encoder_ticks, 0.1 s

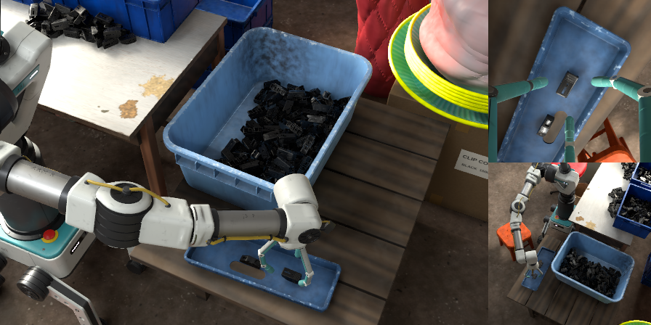R joints 107 1 -111 39 -78 72 -50, 770 53 58, 0 0 -100, -5 -100 0, 76, tips 0 -44 200, 39 22 200, -39 22 200. Torso joints 90. Camera 996 -649 1329, -28 58 -76, 91 41 -2
3263,2060,784,2495,1163,2864,1482,76,0,-44,200,39,22,200,-39,22,200,90

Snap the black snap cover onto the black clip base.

3232,2036,782,2438,1163,2854,1454,54,0,-32,200,28,16,200,-28,16,200,90
